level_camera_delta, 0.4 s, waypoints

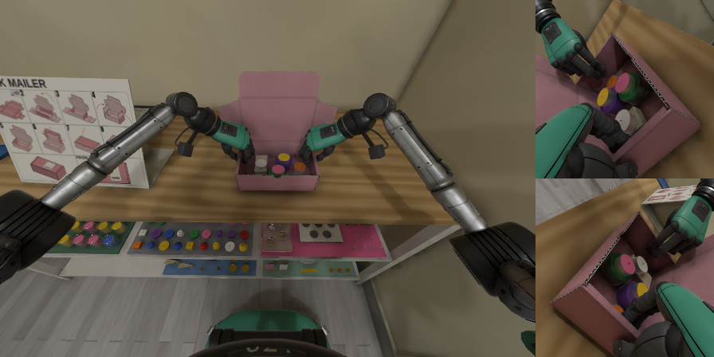R 141 382 411, 0 97 26, -100 0 1, 3, tips 14 39 123, 21 57 125, 7 57 124, -10 43 56, -22 42 51. L -85 379 415, 0 96 26, -100 0 1, 3, tips 15 -38 124, 22 -56 125, 7 -56 125, -10 -43 56, -22 -42 51. Base. Head 0 41. Camera 440, 0 75 66, 100 0 0

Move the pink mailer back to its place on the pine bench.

R500512500501500500497t501518493i499491497m498491496r500500500l500500500 L500512501501500500497t502482492i499508497m499510495r500500500l500500500 B500500500 E499500
